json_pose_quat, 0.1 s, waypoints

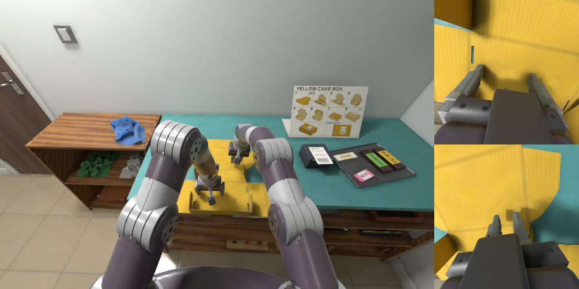R 642 -72 845, 18 8 -98, -1 -100 -8, 27. L 471 48 817, 18 0 -98, -1 -100 0, 94. Base. Camera 24 3 1542, 72 2 -69, 3 -100 0
{"right": {"position": [0.642, -0.072, 0.845], "rotation": [0.039, -0.995, 0.010, -0.089], "gripper": 0.027}, "left": {"position": [0.471, 0.048, 0.817], "rotation": [0.001, 0.996, -0.005, 0.091], "gripper": 0.094}, "base": [0.000, 0.000, 0.000]}

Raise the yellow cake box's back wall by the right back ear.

{"right": {"position": [0.629, -0.128, 0.865], "rotation": [0.001, -0.996, 0.006, -0.093], "gripper": 0.000}, "left": {"position": [0.469, 0.048, 0.807], "rotation": [0.004, 0.996, -0.006, 0.091]}, "base": [0.000, 0.001, -0.001]}
